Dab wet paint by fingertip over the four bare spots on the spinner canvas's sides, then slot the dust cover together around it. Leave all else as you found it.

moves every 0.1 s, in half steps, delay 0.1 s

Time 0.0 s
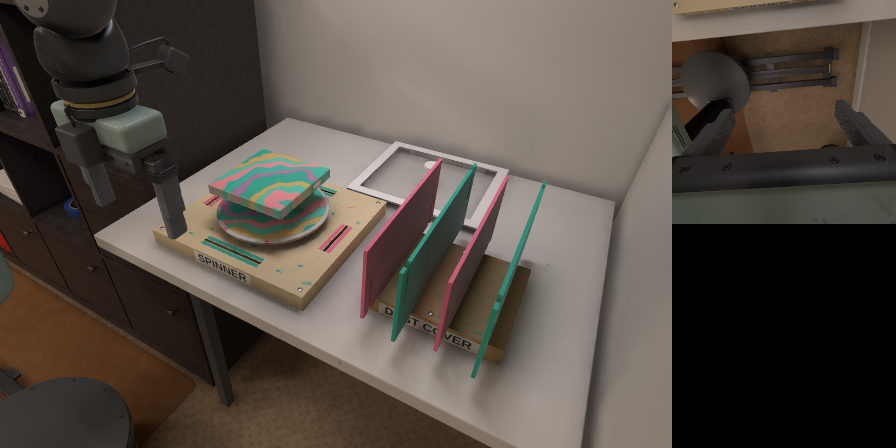C536 R445571352500600500587500450110e362482373

hold
R500506500
R500520500e500518500
R500536500e500536500
R500546500e500544500
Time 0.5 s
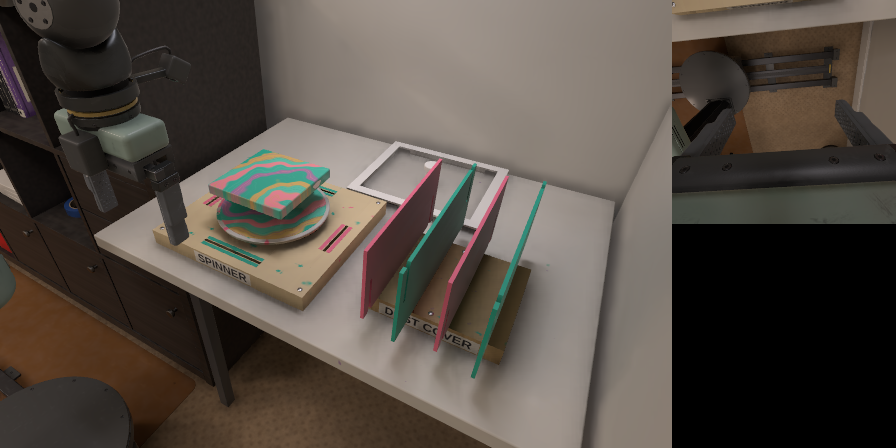C536 R445576352500600500587500450110e363486373

R500548500e502542500
R500544500e502540500
R500534500e498538500
R500520500e496534499
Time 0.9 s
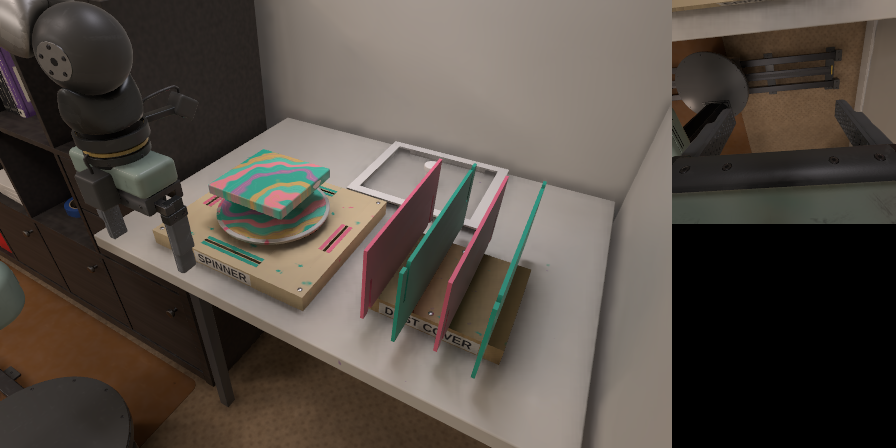C536 R445585352500600500587500450110e363495373

hold
hold
hold
hold
